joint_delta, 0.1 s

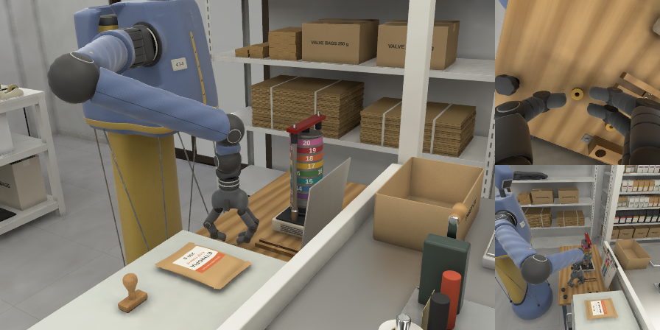R joints 96 59 -123 119 -65 -10 124, 591 -377 788, -1 0 -100, 92 40 -1, 34, tips 0 -29 159, 15 27 160, -15 27 160. Torso joints 716. Base. Camera 1410 -1474 1556, -53 77 -36, 83 55 -4

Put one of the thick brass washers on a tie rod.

R495500499497504496497499t500500500i500500500m500500500 B500500500
